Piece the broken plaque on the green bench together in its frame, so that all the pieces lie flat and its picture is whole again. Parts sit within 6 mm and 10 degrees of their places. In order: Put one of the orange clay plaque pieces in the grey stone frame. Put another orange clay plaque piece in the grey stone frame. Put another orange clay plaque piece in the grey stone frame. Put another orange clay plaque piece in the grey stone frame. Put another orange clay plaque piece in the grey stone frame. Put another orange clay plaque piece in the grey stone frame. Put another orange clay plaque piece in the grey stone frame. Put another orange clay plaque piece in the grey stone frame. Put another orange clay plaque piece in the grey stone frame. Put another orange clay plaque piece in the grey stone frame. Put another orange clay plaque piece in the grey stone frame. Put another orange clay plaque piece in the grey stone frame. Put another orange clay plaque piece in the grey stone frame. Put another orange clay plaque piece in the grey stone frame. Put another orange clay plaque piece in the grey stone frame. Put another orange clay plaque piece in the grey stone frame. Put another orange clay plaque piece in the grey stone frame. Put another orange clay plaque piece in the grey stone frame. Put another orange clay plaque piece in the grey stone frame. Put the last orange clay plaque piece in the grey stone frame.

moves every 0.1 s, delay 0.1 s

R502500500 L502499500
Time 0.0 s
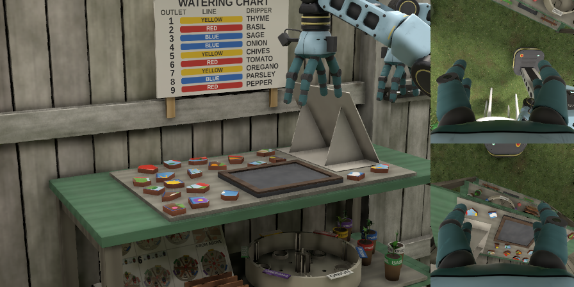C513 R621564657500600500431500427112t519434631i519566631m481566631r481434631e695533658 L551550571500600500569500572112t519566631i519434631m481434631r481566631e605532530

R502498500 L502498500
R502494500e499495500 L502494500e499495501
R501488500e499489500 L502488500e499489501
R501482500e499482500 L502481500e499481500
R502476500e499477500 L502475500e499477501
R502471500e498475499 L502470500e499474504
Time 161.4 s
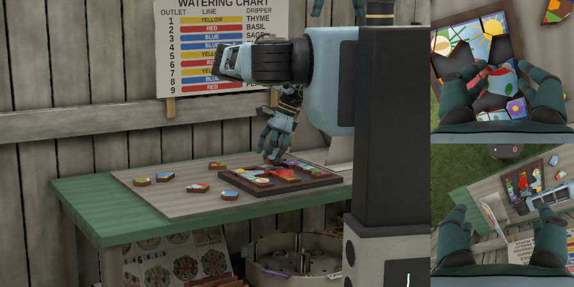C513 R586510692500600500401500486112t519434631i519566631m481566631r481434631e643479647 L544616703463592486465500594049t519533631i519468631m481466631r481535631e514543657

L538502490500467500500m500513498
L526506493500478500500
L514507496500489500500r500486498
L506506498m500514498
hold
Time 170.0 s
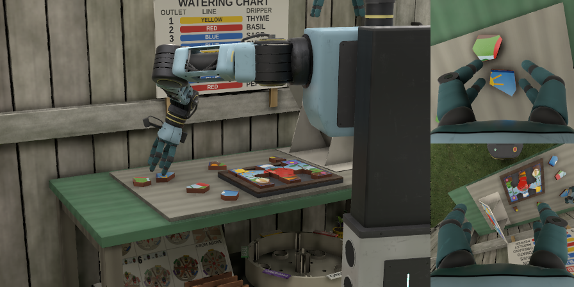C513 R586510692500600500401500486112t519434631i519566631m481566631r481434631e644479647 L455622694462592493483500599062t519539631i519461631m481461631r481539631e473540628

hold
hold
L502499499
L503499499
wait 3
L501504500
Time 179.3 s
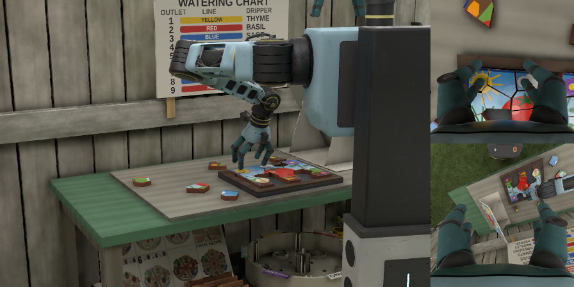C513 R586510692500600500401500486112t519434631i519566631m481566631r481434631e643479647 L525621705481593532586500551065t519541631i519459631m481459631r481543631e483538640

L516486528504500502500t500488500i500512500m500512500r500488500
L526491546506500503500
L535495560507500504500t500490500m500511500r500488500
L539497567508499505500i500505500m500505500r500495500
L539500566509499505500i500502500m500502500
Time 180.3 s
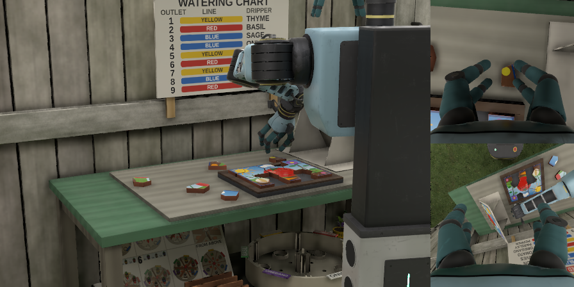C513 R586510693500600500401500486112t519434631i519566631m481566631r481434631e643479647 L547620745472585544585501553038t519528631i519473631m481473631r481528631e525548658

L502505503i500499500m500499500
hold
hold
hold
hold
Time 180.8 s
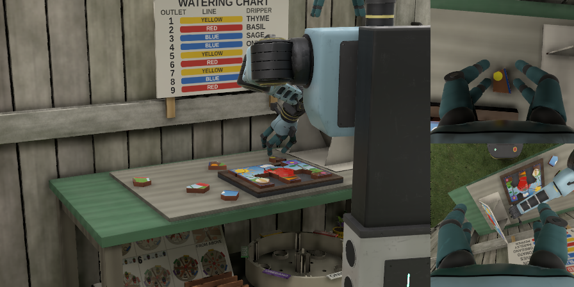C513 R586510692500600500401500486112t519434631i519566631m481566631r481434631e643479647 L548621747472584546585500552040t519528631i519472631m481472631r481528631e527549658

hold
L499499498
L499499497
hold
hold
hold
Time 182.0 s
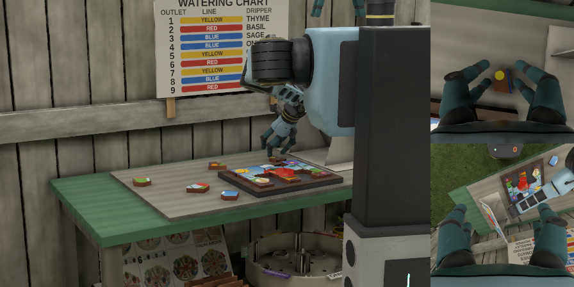C513 R586510692500600500401500486112t519434631i519566631m481566631r481434631e643479647 L547624746469584544582500558040t519528631i519472631m481472631r481528631e530551658

L500508498
L500505498t500495500i500505500m500505500r500495500
Lt500495500i500505500m500505500r500495500
Lt500498500i500504499m500505499r500495499
Lt500495498i500509497m500510497r500489497
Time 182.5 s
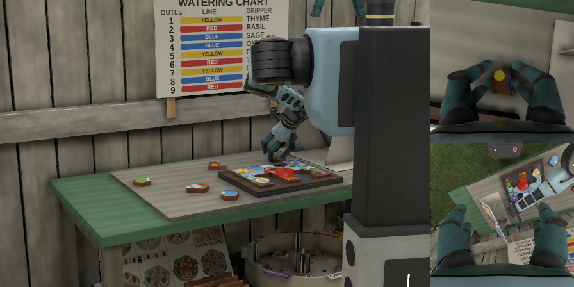C513 R586510692500600500401500486112t519434631i519566631m481566631r481434631e643479647 L547627746468584544582500558028t519522631i519478631m481477631r481524631e532553658

Lt500492497i500514495m500516495r500484495
L500498498r500484495
L500495498m500515495r500484495
L500490498t500506503i500490504m500502500r500497500
L500485497500501500500
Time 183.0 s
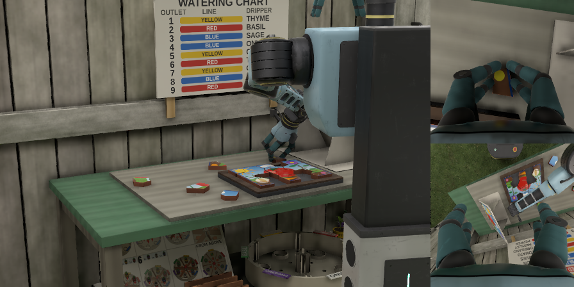C513 R586511693500600500401500486112t519434631i519566631m481566631r481434631e643479647 L547626746468584544582500558006t519514628i519492626m481478631r481523631e531552658

L502481492500506500500m500503500r500496500
L504479484500513500500m500504500r500495499
L509479470500526500500m500505500r500494499
L513481455500537500500m500506499r500494499e435469488
L515487445499545500500m500507499r500493499
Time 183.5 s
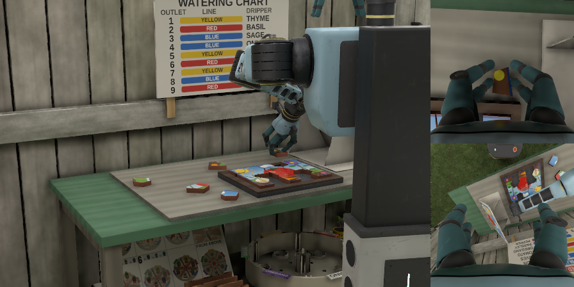C513 R586511693500600500401500486112t519434631i519566631m481566631r481434631e644479647 L550618740477583550591500541024t519520631i519480631m481477632r481523632e513543657

L517493440499548499500
L518498439498549499500m500508498r500493498
L519500440498549499500r500492498
L519501440498549500500m500509498
L519500440499549500500m500509497r500491497e473484479
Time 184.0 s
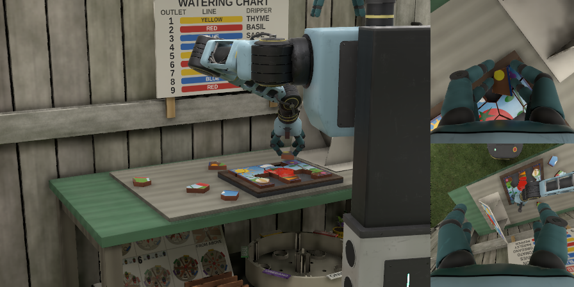C513 R586510692500600500401500486112t519434631i519566631m481566631r481434631e643479647 L558616715515584553596501471024t519520631i519480631m481477632r481523632e491535647

L518500438499549500500
L517500439499549499500m500510497r500490497e482488483
L516500442499546499500m500510497r500490497e484500484
L515500449499541499500m500511497e488502488
L512502460499532499500m500511496r500489497e493503493
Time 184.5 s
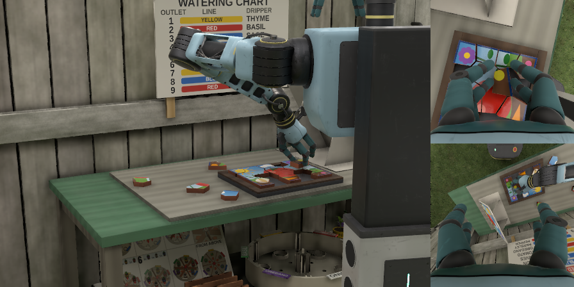C513 R586510692500600500401500486112t519434631i519566631m481566631r481434631e643480647 L565616689545584530554501416024t519520631i519480631m481477632r481522632e482532639

L509506472499522499500m500512496r500489496
L506507484499513500500r500488496
L503507493m500512496
Lm500513496
Lr500487496
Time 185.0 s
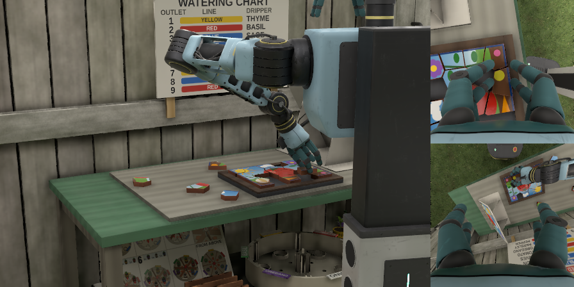C513 R586510692500600500401500486112t519434631i519566631m481566631r481434631e643480647 L568618680552584517531500405024t519520631i519480631m481478631r481522631e482533639

hold
Lm500514496r500486496
hold
Lm500515495r500485495
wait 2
Lm500516495r500484495
hold
L502500499
Lm500517495r500483495
hold
Lm500518494r500482494
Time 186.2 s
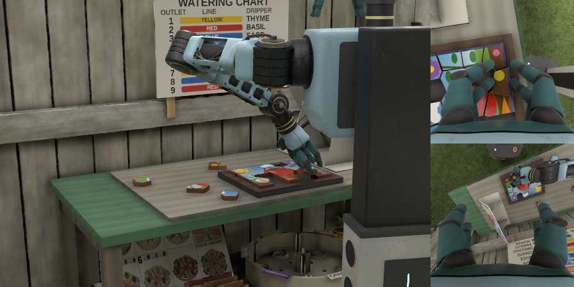C513 R586510692500600500401500486112t519434631i519566631m481566631r481434631e643480647 L568619680552584516531500405024t519520631i519480631m481478631r481522631e482533639

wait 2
L501500500501499500500m500519494r500481494
L501500501501498500500
L502501501m500519493
L501502500500498500500m500520493
L501504499r500480493
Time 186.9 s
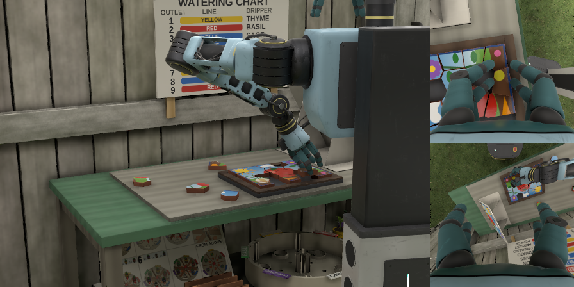C513 R586510692500600500401500486112t519434631i519566631m481566631r481434631e643480647 L568619681552584518532500405024t519520631i519480631m481478631r481522631e482533639

L500505499
L501506499m500521493r500479493
L501506499
L501506498m500521492
L501505498m500522492r500479492
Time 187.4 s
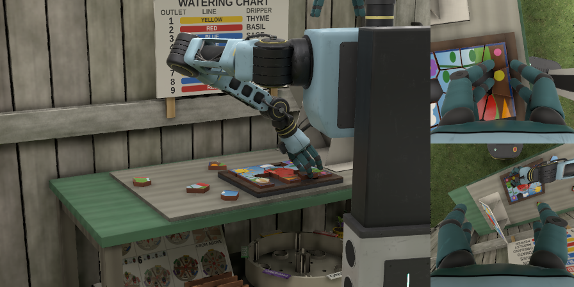C513 R586510692500600500401500486112t519434631i519566631m481566631r481434631e643480647 L568622681551584518533500406024t519520631i519480631m481478632r481522632e483535640

Lr500478492
L501502499
hold
Lm500523491r500477492
Lr500477491
hold
Lm500524491
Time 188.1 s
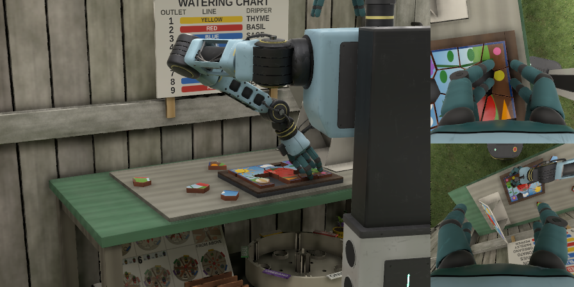C513 R586510692500600500401500486112t519434631i519566631m481566631r481434631e643480647 L568623681551584518533500406024t519520631i519480631m481478632r481522631e483536640

Lr500476491
Lt500502500i500498500m500522491r500478491
Lt500510500i500490500m500514493r500487494
Lm500512493r500488494
Lm500511494r500490495
Lm500510496r500491496
Lm500508497r500492497
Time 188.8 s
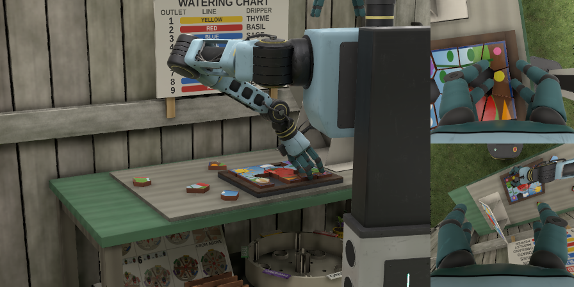C513 R586511692500600500401500486112t519434631i519566631m481566631r481434631e643480647 L568623681551584518533500406044t519530631i519470631m481478629r481523630e483536640

L501499498m500507498r500493497
Lm500505498r500494498
Lm500504499r500496498
Lm500503499r500497499
Lm500501500r500498500
L501497499m500500501r500499500
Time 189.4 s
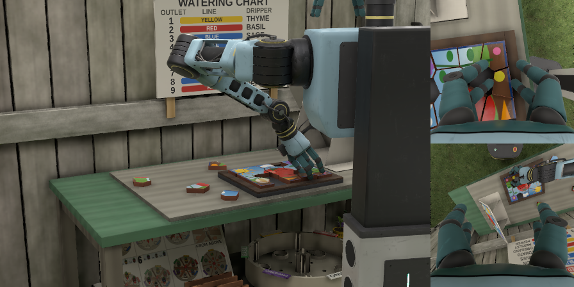C513 R586510692500600500401500486112t519434631i519566631m481566631r481434631e643480647 L568623680551584518533500406044t519530631i519470631m481477629r481524629e483536640

L501493499m500499501r500500501
L501487499m500498501r500501501
L500483499t500501500i500499500m500496501r500503501
L494483504500497500500t500506500i500494500m500489501r500511501
L486487510500491501500m500489501r500511501
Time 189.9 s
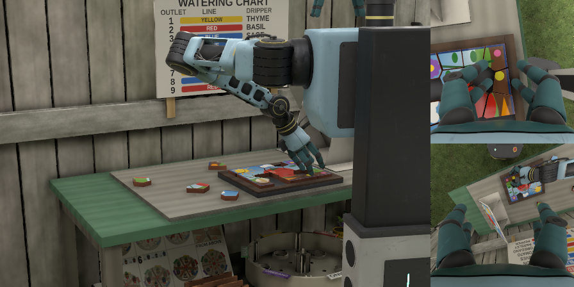C513 R586510692500600500401500486112t519434631i519566631m481566631r481434631e643480647 L568618681551584519534500406047t519532631i519469631m481472631r481527631e481533639

L469492523499481502500i500495500m500492500
L450496536498470504500r500505500e488494486
L436499546497463504500e490496487
L430500551497459504500e494496492
L427500552496457504500
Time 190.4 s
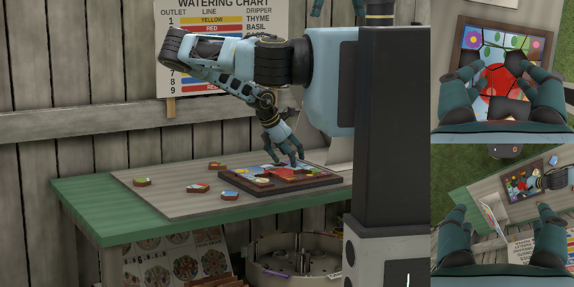C513 R586511692500600500401500486112t519434631i519566631m481566631r481434631e643479647 L550616694539586532565499424056t519536631i519464631m481464631r481536631e478531634

L427499552496457504500
L426499551496457504500
L426500551496457503500
L429503548495459502500
L435507544496462502500
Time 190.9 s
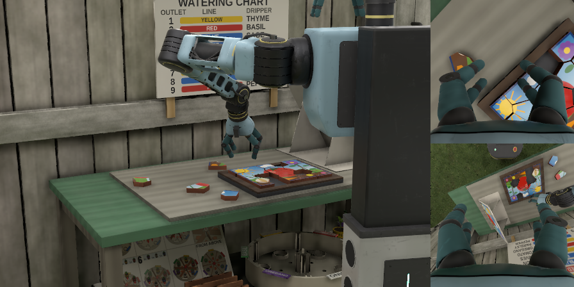C513 R586510692500600500401500486112t519434631i519566631m481566631r481434631e643479647 L514617720508591542598499483056t519536631i519464631m481464631r481537631e479533636

L448511534497470502500
L464511524498478501500
L480509513499487501500
L491507506
L498504501
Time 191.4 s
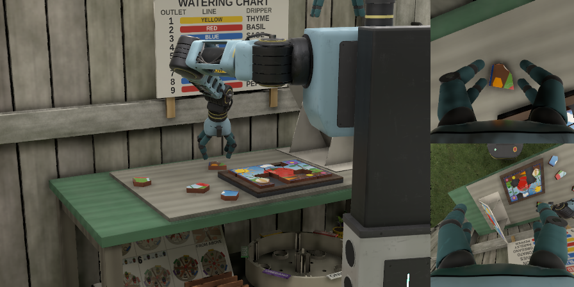C513 R586510692500600500401500486112t519434631i519566631m481566631r481434631e643479647 L499621730495592538599499514056t519536631i519464631m481464631r481537631e485537642

hold
hold
hold
L502505499
L502510499501501500500
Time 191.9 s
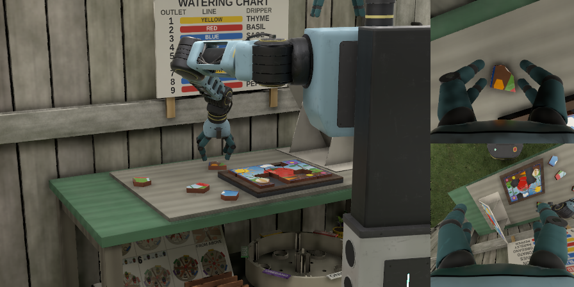C513 R586510692500600500401500486112t519434631i519566631m481566631r481434631e643479647 L499622730495592538599500514056t519536631i519464631m481464631r481537631e485537642

L501513499
L501512499t500495500i500505500m500505500r500495500e506505506
L501508499e506502506
L501504499t500495500i500505500m500505500r500495500e504502504
L501501499t500496500i500505500m500505500r500495500
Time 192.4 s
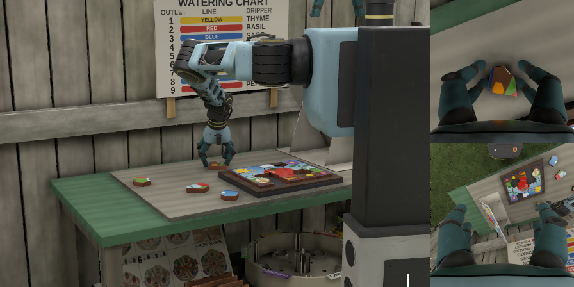C513 R586510692500600500401500486112t519434631i519566631m481566631r481434631e643479647 L499627730495592539599500513047t519531631i519468631m481468631r481533631e486539643

Lt500497499i500504499
L501500499t500495498i500509498m500509498r500491498
Lt500492498i500513497m500515497r500485497
L501498499t500492498i500513497m500517496r500483496
L501495499t500503501i500495501m500502500r500497500
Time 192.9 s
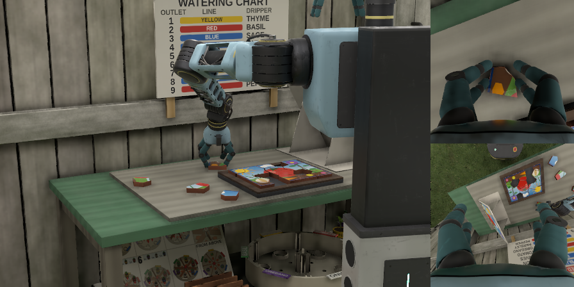C513 R586510692500600500401500486112t519434631i519566631m481566631r481434631e643480647 L499627731495592539599500513029t519524630i519479629m481470631r481531631e487539643

L501490499t500506502m500502500
L502485498500499500500m500503500
L505481492500494500500m500504500r500495500
L510478484500486500500m500505500
L520479470499471500500m500506500r500494500e494486495
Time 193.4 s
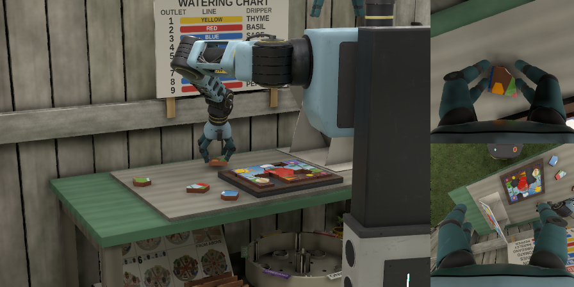C513 R586510692500600500401500486112t519434631i519566631m481566631r481434631e643480647 L500622728493592539598499520040t519528631i519472631m481468631r481531632e484535642

L529481459499458500500e498487498
L535486450500449501500m500507499r500493499
L537492447500446501500
L538497445500445501500m500508499
L538499445499445500500r500492499
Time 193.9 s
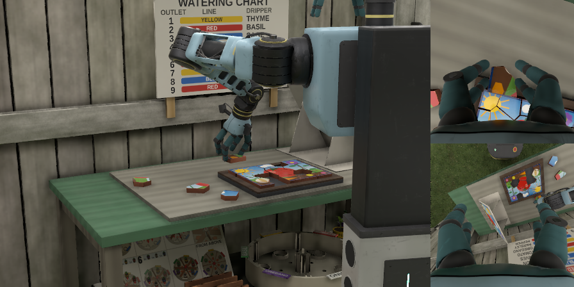C513 R586510692500600500401500486112t519434631i519566631m481566631r481434631e643479647 L511617710472592528568499573040t519528631i519472631m481469632r481531632e484531641

L539500444499445500500m500509498r500492498
L540500443499445500500r500491498e520505516
L541499442498445500500m500510498
L542499443498446501500m500510498r500490498
L540499446498449500500
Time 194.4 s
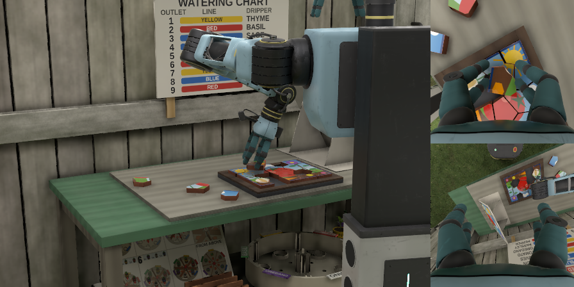C513 R586510692500600500401500486112t519434631i519566631m481566631r481434631e643480647 L527617686462592499494499600040t519528631i519472631m481469632r481531632e491532647

L536500452498454500500m500511498
L528503463499464500500r500489498
L520506474499475500500m500511497r500489497
L511507486m500512497r500488497
L505506493
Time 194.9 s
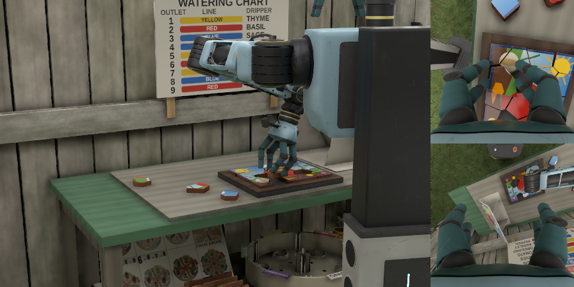C513 R586510692500600500401500486112t519434631i519566631m481566631r481434631e643480647 L540618669468592478442499581040t519528631i519472631m481469631r481531631e494537649

L502504497499498500500m500513497r500488497
Lr500487497
L501500499
Lm500513497r500486497
Lm500514497
hold
Lr500485497
Lm500515497
Lr500484497
Lm500516497
L500500499
L500501499499499500500r500483497
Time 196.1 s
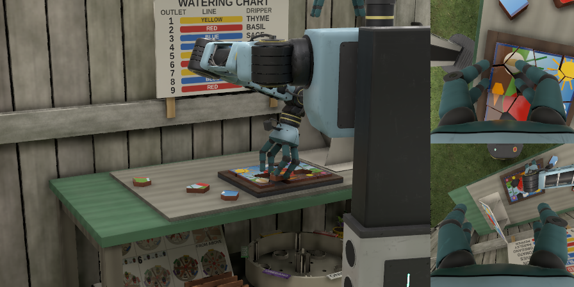C513 R586510692500600500401500486112t519434631i519566631m481566631r481434631e643480647 L540619668469592476439500580040t519528631i519472631m481470631r481530631e495538649

L500502499
L500503499m500517496
L500504498r500483496
L500505498m500518496r500482496
L501506499
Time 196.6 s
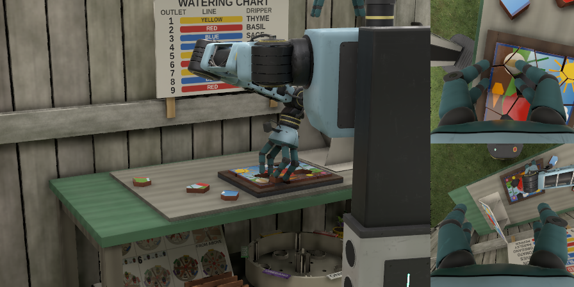C513 R586510692500600500401500486112t519434631i519566631m481566631r481434631e643480647 L540621668469592475439501579040t519528631i519472631m481470631r481530632e495539650

L501506499m500519496
L501505499
L501504499m500519495r500481495
hold
L500501499m500520495
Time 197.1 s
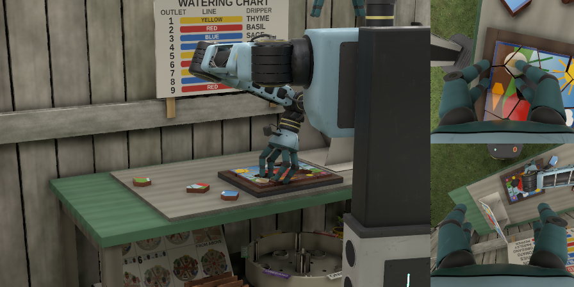C513 R586510692500600500401500486112t519434631i519566631m481566631r481434631e643480647 L540623668469592475439501579040t519528631i519472631m481470631r481530631e496540650

Lr500480495
hold
Lm500521495
Lm500521494r500479494
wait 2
Lm500522494
L500500500r500478494
hold
Lt500506500i500494500m500517495r500484495
Lt500510500i500490501m500512497r500489496
Lm500510497r500491497
Li500494500m500509497r500492497
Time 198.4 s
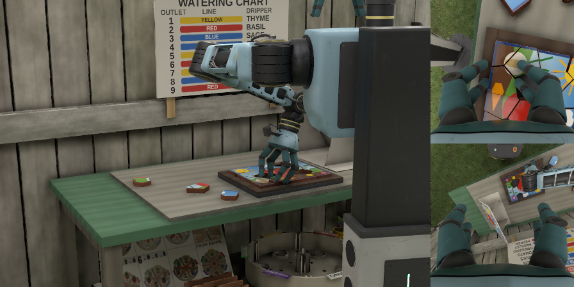C513 R586510692500600500401500486112t519434631i519566631m481566631r481434631e643480647 L540623668469592475439501579054t519535631i519466631m481469631r481530631e496541650

Lm500508498r500493498
Lm500506499r500495499
Lm500505499r500496499
Lm500503500r500497500
Lm500502500r500498500
Lm500501500r500499500
Lm500499500r500500501
Lm500497500r500501500
Lm500496500r500502500
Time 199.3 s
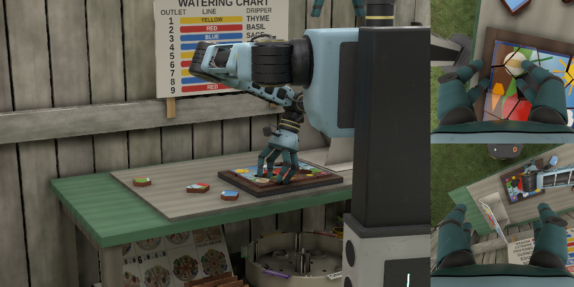C513 R586510692500600500401500486112t519434631i519566631m481566631r481434631e643480647 L540624668469592475439501579060t519538631i519461631m481469630r481533631e496541650

Lm500495501r500504500
Lm500495501r500504501
Lr500504500
Lm500496500
hold
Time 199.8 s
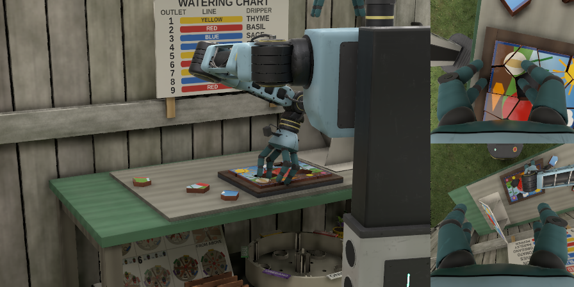C513 R586510692500600500401500486112t519434631i519566631m481566631r481434631e643480647 L540623668469592475439501579060t519538631i519461631m481463631r481538631e496541650

Lm500497500r500501500
L500496499
L500492499m500498500
L501486499m500499500
L499483499t500497500i500504500m500504500r500496500
L492484498500499500500i500506500m500506500r500494500
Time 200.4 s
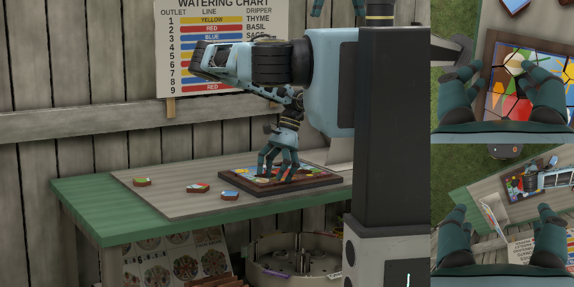C513 R586510692500600500401500486112t519434631i519566631m481566631r481434631e643480647 L540621668469592475439501579060t519538631i519461631m481460631r481539631e495539649

L481488497500497500500i500503500m500504500r500497500
L461493496500493500500t500496500i500506500m500506500r500494500
L444496495500490500500t500499500i500499500m500501500r500501500
L432498494500487501500i500499500r500501500e459493462
L429499493500487501500e463493459
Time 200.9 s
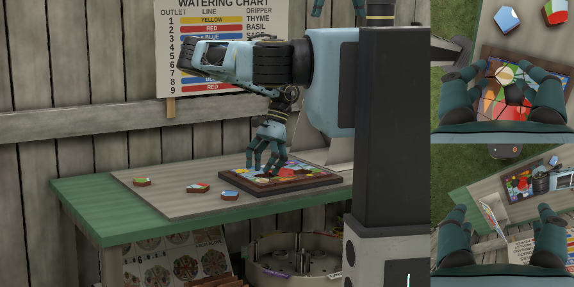C513 R586511693500600500401500486112t519434631i519566631m481566631r481434631e643480647 L529617667471592474434501575050t519534631i519467631m481467631r481533631e486536643

L428500493500487501500t500501500m500499500e467495458
L429500493500487501500e472498459
L433505493500487501500e478501464
L440509494501489501500
L454511495501492501500
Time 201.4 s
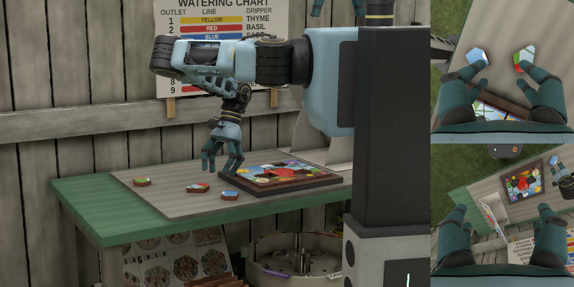C513 R586510692500600500401500486112t519434631i519566631m481566631r481434631e643479647 L495618665478592468419501559053t519535631i519465631m481466631r481535631e470535622

L469511497500495501500
L484509498500497501500
L494507499
hold
L501501500
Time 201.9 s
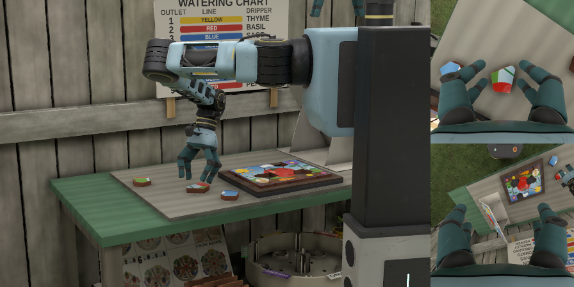C513 R586511692500600500401500486112t519434631i519566631m481566631r481434631e643479647 L485622664480592467415501553053t519535631i519465631m481466631r481535631e468536619

hold
hold
L501499499
L501500499
L501504499
L501510499500501500500
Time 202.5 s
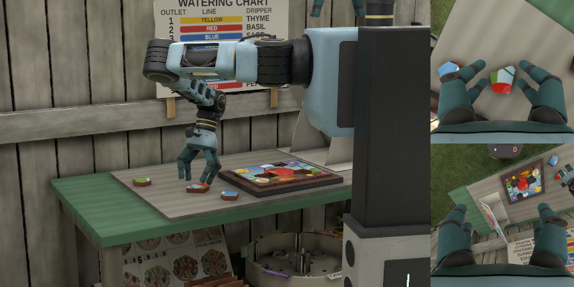C513 R586510692500600500401500486112t519434631i519566631m481566631r481434631e643479647 L485623664479592467415500553053t519535631i519465631m481466631r481535631e469537620

L501512500
L501512500t500495500i500505500m500505500r500495500
L501508499
L501505499t500495500i500505500m500505500r500495500
Lt500496500i500505500m500505500r500495500
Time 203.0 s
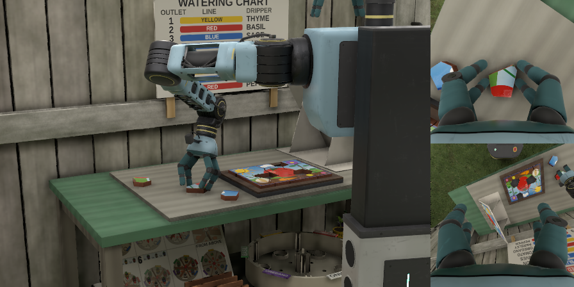C513 R586511692500600500401500486112t519434631i519566631m481566631r481434631e643479647 L485627664479592467416500554045t519531631i519469631m481469631r481531631e469538621

Lt500497499i500504499m500505499r500495499
Lt500494498i500509498m500511498r500490498
L501499499t500491498i500514496m500517496r500484496
L501497499t500493498r500484496
L501495499t500504502i500495502m500502500r500497501
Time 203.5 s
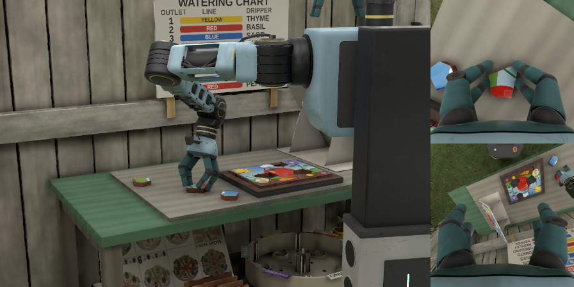C513 R586510692500600500401500486112t519434631i519566631m481566631r481434631e643479647 L485627664479592467416500554024t519522629i519481629m481471631r481530631e469538621

L501490499m500502500
L503485499m500503500r500496500
L509481501500502500500t500502500m500504500r500494499
L519479505500503500500
L535479510500506500500m500506499r500493499
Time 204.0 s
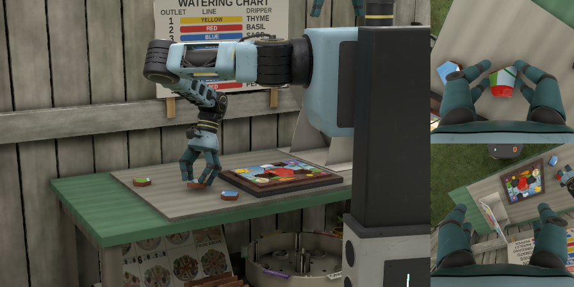C513 R586510692500600500401500486112t519434631i519566631m481566631r481434631e643479647 L487622665479592468417500555037t519527631i519474631m481470632r481530632e469537621

L551481515500509500500e516493531
L561487518500511501500m500507499r500493499e525494540
L565493519500512500500m500508499r500492499e530497544
L565498519500512500500
L564499519500511499500m500509498r500491498
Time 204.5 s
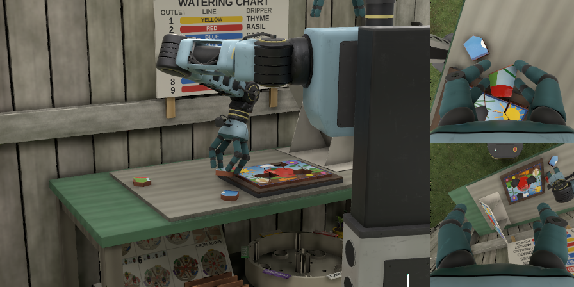C513 R586511693500600500401500486112t519434631i519566631m481566631r481434631e643479647 L508617671473592471425500566037t519527631i519474631m481470632r481529632e476535632

L560499517500511499500
L555500516500509499500m500510498
L542503512501507500500r500490498
L529506508501505500500m500510498
L515506503m500511497r500489498
